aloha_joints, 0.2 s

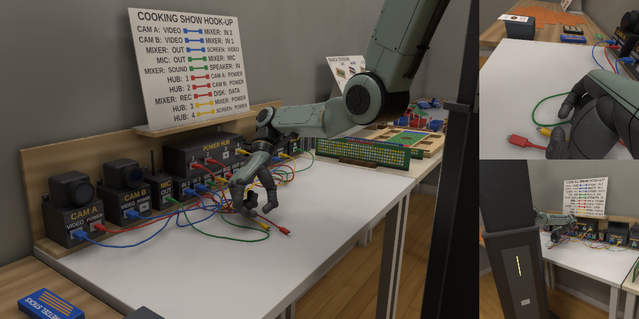R joints 78 13 66 36 -101 -78, 268 -314 29, -11 43 -90, 98 17 -4, 7, tips 22 38 129, 24 75 130, 8 52 89, -13 49 80. Torso joints 821. Base. Camera 624 500 426, -33 -90 -27, -94 35 -1
[1.361, 0.234, 1.159, 0.636, -1.766, -1.362, 0.06, 0.022, 0.038, 0.129, 0.024, 0.075, 0.130, 0.008, 0.052, 0.089, -0.013, 0.049, 0.080, 0.821, 0.000, 0.000, 0.000]

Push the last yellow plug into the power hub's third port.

[1.357, 0.256, 1.076, 0.605, -1.736, -1.430, 0.06, 0.022, 0.038, 0.129, 0.024, 0.075, 0.131, 0.008, 0.052, 0.089, -0.013, 0.049, 0.080, 0.821, 0.000, 0.000, 0.000]
